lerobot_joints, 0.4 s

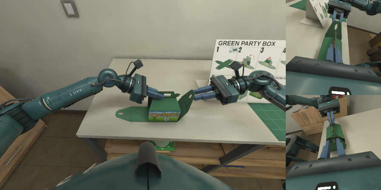R joints 37 63 -38 99 -43 71 -77, 427 -198 991, -3 94 -33, 100 3 0, 20. L joints 59 35 -65 109 -82 44 -33, 424 -58 987, 3 -91 -42, -100 -3 0, 3. Torso joints 370. Base. Head 2 45. Camera 110 3 1300, 71 2 -71, 3 -100 0
{"right_j1.pos": 37.3, "right_j2.pos": 63.4, "right_j3.pos": -37.6, "right_j4.pos": 99.1, "right_j5.pos": -42.7, "right_j6.pos": 71.0, "right_j7.pos": -76.7, "right_grip.pos": 18, "left_j1.pos": 58.8, "left_j2.pos": 34.9, "left_j3.pos": -65.3, "left_j4.pos": 108.7, "left_j5.pos": -82.0, "left_j6.pos": 43.5, "left_j7.pos": -33.2, "left_grip.pos": 3, "t1.pos": 370.1, "forward.pos": 0.0, "left.pos": 0.0, "turn_left.pos": 0.0, "pan.pos": 1.9, "tilt.pos": 45.0}

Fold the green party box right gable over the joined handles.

{"right_j1.pos": 36.4, "right_j2.pos": 60.3, "right_j3.pos": -37.5, "right_j4.pos": 101.2, "right_j5.pos": -41.9, "right_j6.pos": 67.1, "right_j7.pos": -75.8, "right_grip.pos": 18, "left_j1.pos": 59.1, "left_j2.pos": 34.9, "left_j3.pos": -65.5, "left_j4.pos": 108.6, "left_j5.pos": -82.4, "left_j6.pos": 43.8, "left_j7.pos": -32.8, "left_grip.pos": 3, "t1.pos": 370.0, "forward.pos": -0.1, "left.pos": 0.0, "turn_left.pos": 0.0, "pan.pos": 1.8, "tilt.pos": 45.0}
